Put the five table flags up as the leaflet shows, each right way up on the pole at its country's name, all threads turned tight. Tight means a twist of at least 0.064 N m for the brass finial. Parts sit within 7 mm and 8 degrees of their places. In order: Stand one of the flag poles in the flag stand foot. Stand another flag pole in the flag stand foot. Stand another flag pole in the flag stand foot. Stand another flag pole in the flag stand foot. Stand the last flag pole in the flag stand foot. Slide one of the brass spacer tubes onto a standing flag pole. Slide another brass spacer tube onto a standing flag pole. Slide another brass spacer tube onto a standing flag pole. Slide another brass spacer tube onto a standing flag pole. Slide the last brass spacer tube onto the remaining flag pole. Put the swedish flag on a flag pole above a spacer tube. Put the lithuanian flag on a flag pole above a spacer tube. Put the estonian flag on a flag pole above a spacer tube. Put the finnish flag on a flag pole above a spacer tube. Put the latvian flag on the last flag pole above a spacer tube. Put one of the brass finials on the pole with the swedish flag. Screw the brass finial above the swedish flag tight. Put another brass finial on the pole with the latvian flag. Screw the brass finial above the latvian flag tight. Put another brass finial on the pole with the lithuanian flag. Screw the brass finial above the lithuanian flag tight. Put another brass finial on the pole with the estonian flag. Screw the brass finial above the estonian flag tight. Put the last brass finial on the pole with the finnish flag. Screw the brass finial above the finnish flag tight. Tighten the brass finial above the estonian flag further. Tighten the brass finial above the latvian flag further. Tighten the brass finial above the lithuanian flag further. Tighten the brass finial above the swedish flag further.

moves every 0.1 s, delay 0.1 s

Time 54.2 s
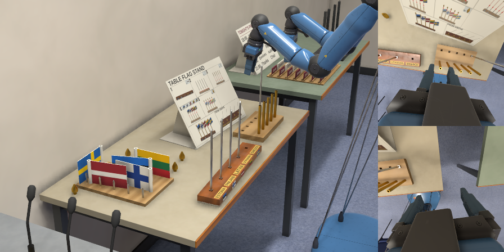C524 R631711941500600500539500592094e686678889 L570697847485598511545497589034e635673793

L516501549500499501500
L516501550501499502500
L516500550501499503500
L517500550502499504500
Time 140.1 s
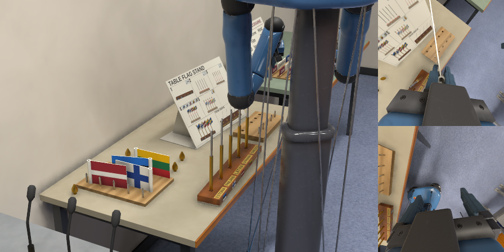C524 R679711862500600500599500512094e662678788 L590681819504585553600497496017e552687743

hold
hold
hold
B500499501
B499499509
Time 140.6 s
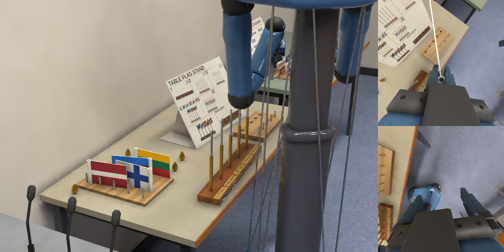C524 R679711862500600500599500512094e662678788 L590681820505585553600497495017e552687743

B497497525
B495495542
B493493554
B492493562
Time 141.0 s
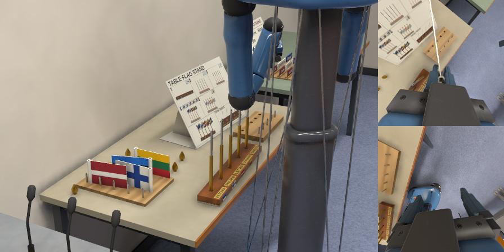C524 R670711866500600500598500519094e658678791 L585681818501585553600497502017e552687739

B492493565
B492493562
B493494554
B495495541
